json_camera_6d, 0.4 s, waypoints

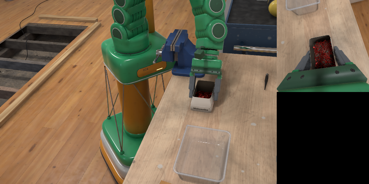R 219 12 1025, -10 99 8, -94 -12 33, 72. Camera 656, -10 -81 -58
{"arm": {"position": [0.219, 0.012, 1.025], "rotation": [-0.336, 0.039, -0.941, -0.937, -0.116, 0.330], "gripper": 0.072}}

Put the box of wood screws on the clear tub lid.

{"arm": {"position": [0.217, 0.002, 1.013], "rotation": [-0.337, 0.040, -0.941, -0.937, -0.115, 0.330], "gripper": 0.068}}
